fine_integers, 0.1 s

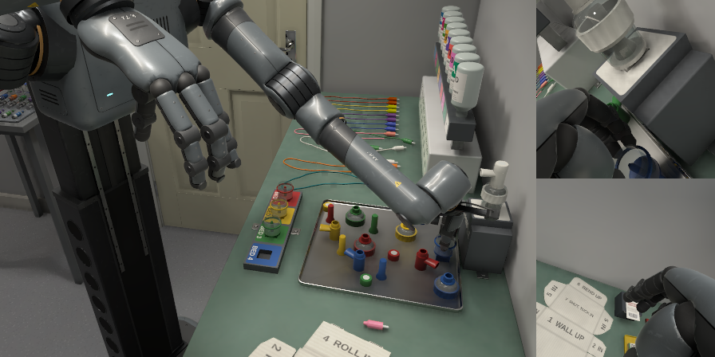R 516 -254 506, 0 0 -100, 100 0 0, 96, tips 17 -13 122, 29 106 124, 6 107 125, -18 107 121. L 655 318 64, 0 0 -100, 17 -98 0, 32, tips 17 -21 123, 26 -70 125, 6 -70 125, -13 -40 62. Base. Camera 851 -529 729, -53 66 -53, 79 61 -4
51612,-25358,50645,-22220,-22195,-1,9600,1685,-1269,12194,2906,10595,12350,560,10699,12462,-1797,10678,12109,65467,31791,6429,-31254,-2754,14,3209,1711,-2149,12308,2560,-6985,12469,560,-7032,12471,-1321,-4041,6221,0,0,0

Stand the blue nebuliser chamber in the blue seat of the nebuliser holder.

51599,-25335,50656,-22226,-22193,-4,9600,1682,-1267,12195,2905,10594,12350,560,10697,12462,-1797,10676,12109,65400,31712,8216,-31348,-1305,19,1714,1811,-3600,11977,2461,-6180,12333,560,-6259,12216,-1320,-4040,5978,-2,1,2
